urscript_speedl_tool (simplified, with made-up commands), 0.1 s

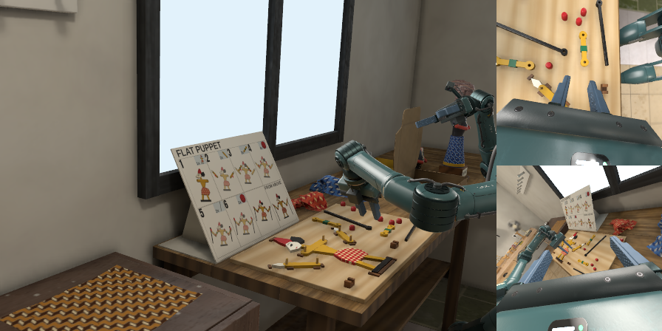R 585 195 1664, -90 29 -33, -20 40 89, 110. L 349 423 1374, 40 83 39, 71 -1 -70, 34. Base. Camera 514, 1 22 98, 100 -4 0

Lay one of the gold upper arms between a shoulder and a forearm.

right: speedl(in_tool([0.000, 0.000, 0.000, 0.00, 0.00, 0.00]), a=5)
right: rq_move(0)
left: speedl(in_tool([0.153, 0.024, 0.147, 0.28, 0.29, -0.39]), a=5)
left: rq_move(176)
set_base([0.000, 0.000, 0.00])
